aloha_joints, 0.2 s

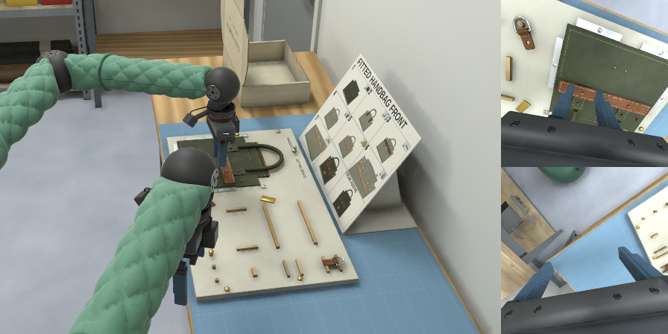R joints 109 23 -85 106 -69 97 -95, 637 74 248, 0 0 -100, 0 100 0, 110. L joints 129 94 -118 112 91 -101 45, 559 671 74, 0 -1 -100, -45 89 0, 35. Torso joints 487. Base. Camera 865 -775 1101, -13 80 -58, 98 18 4
[2.247, 1.648, -2.062, 1.949, 1.594, -1.756, 0.778, 0.32, 1.909, 0.402, -1.481, 1.852, -1.213, 1.689, -1.655, 1.00, 0.487, 0.000, 0.000, 0.000]

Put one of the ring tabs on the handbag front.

[2.218, 1.636, -2.041, 1.969, 1.604, -1.747, 0.504, 0.32, 1.909, 0.402, -1.481, 1.852, -1.213, 1.689, -1.655, 1.00, 0.487, 0.000, 0.000, 0.000]
